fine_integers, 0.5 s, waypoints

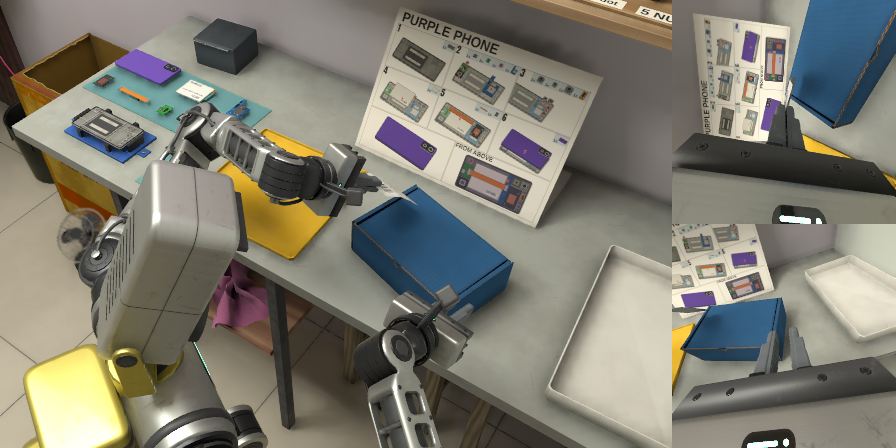R 478 -138 156, 85 30 -42, 34 -94 0, 16. L 487 128 185, 84 9 -54, -53 -10 -84, 0. Base. Camera 25 -558 973, 34 59 -73, 87 -49 1
47791,-13808,15568,-24705,-4293,-15707,1620,48727,12812,18530,-17212,14886,-8503,11,0,0,0

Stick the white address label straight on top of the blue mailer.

47815,-13793,15530,-24695,-4298,-15703,1673,52018,3849,18033,-17156,15578,-8633,0,-2,-3,-2
